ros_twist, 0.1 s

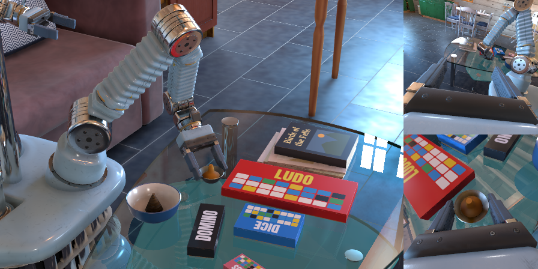R 211 -476 28, -44 -66 -61, -83 55 0, 69. L 369 95 287, 11 -98 -16, -99 -11 1, 94. Camera -1182 -1134 984, 79 39 -48, 44 -90 0

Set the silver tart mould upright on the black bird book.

right_twist: {linear: {x: 0.038, y: -0.027, z: 0.118}, angular: {x: 0.05, y: -0.05, z: 0.09}}
right_gripper: {position: 0.067}
left_twist: {linear: {x: 0.000, y: 0.000, z: 0.000}, angular: {x: 0.00, y: 0.00, z: 0.00}}
left_gripper: {position: 0.094}
